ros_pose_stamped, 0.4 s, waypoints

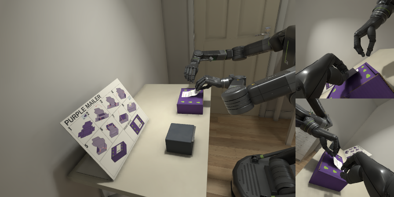R 549 -129 939, 8 53 -85, 10 84 53, 3, tips 15 38 124, 21 56 125, 4 55 126, -12 56 122, -28 58 110. L 503 -30 929, 77 -1 -64, -64 1 -77, 0, tips 15 -40 123, 20 -52 125, 4 -51 125, -13 -47 120, -28 -49 109. Base. Camera 409 942 1382, 37 -81 -45, -93 -34 -14
right_pose: {position: {x: 0.5487, y: -0.1293, z: 0.9388}, orientation: {x: 0.061, y: 0.959, z: 0.277, w: 0.026}}
right_gripper: {position: 0.0027}
right_thumb: {thumb_x: 0.0152, thumb_y: 0.0379, thumb_z: 0.1242}
right_index: {index_x: 0.0211, index_y: 0.0556, index_z: 0.1254}
right_middle: {middle_x: 0.0045, middle_y: 0.0555, middle_z: 0.1256}
right_ring: {ring_x: -0.0123, ring_y: 0.0562, ring_z: 0.1216}
right_little: {little_x: -0.0276, little_y: 0.0580, little_z: 0.1096}
left_pose: {position: {x: 0.5033, y: -0.0301, z: 0.9292}, orientation: {x: -0.635, y: 0.645, z: -0.303, w: 0.300}}
left_gripper: {position: 0.0000}
left_thumb: {thumb_x: 0.0152, thumb_y: -0.0402, thumb_z: 0.1232}
left_index: {index_x: 0.0202, index_y: -0.0515, index_z: 0.1249}
left_middle: {middle_x: 0.0042, middle_y: -0.0507, middle_z: 0.1249}
left_ring: {ring_x: -0.0126, ring_y: -0.0470, ring_z: 0.1205}
left_little: {little_x: -0.0275, little_y: -0.0488, little_z: 0.1093}
base: {forward: 0.0000, left: 0.0000, turn_left: 0.000}

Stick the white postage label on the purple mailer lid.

right_pose: {position: {x: 0.5513, y: -0.0695, z: 0.9241}, orientation: {x: 0.062, y: 0.959, z: 0.276, w: 0.013}}
right_gripper: {position: 0.0025}
right_thumb: {thumb_x: 0.0151, thumb_y: 0.0379, thumb_z: 0.1236}
right_index: {index_x: 0.0213, index_y: 0.0553, index_z: 0.1256}
right_middle: {middle_x: 0.0044, middle_y: 0.0554, middle_z: 0.1256}
right_little: {little_x: -0.0277, little_y: 0.0579, little_z: 0.1096}
left_pose: {position: {x: 0.4985, y: -0.0306, z: 0.9141}, orientation: {x: -0.648, y: 0.658, z: -0.273, w: 0.270}}
left_thumb: {thumb_x: 0.0154, thumb_y: -0.0484, thumb_z: 0.1202}
left_index: {index_x: 0.0200, index_y: -0.0449, index_z: 0.1223}
left_middle: {middle_x: 0.0043, middle_y: -0.0455, middle_z: 0.1222}
left_ring: {ring_x: -0.0122, ring_y: -0.0461, ring_z: 0.1205}
left_little: {little_x: -0.0276, little_y: -0.0495, little_z: 0.1092}
